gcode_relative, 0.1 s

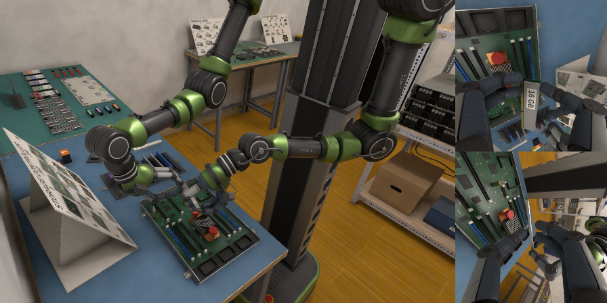R 496 -77 166, -79 25 -56, -54 16 83, 14, tips 0 -16 146, 12 15 147, -12 15 147. L 479 3 131, 37 -14 -92, 87 -29 39, 24, tips 0 20 129, 12 -20 131, -12 -20 131. Base. Camera 829 411 702, -61 -55 -57, -71 71 7

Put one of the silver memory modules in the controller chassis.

T1 G91 G1 X-5.0 Y1.3 Z-3.6 A0.0 B0.0 C0.0 S13.2
T2 G91 G1 X0.0 Y0.0 Z0.0 A0.0 B0.0 C0.0 S9.0
